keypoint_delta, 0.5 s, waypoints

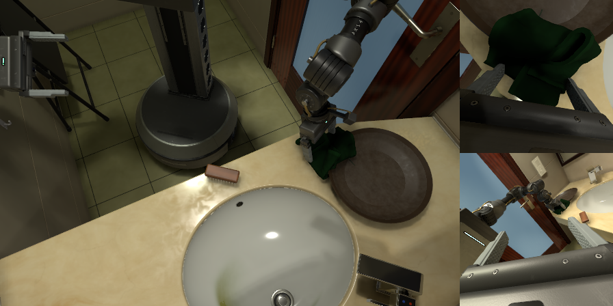R -377 547 461, 100 7 3, 0 40 -92, 110. L 255 832 405, 27 94 -22, -64 0 -76, 110. Camera 1656, -1 91 41, 100 1 0

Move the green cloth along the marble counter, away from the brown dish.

R500500500 L501501500509500514488500487
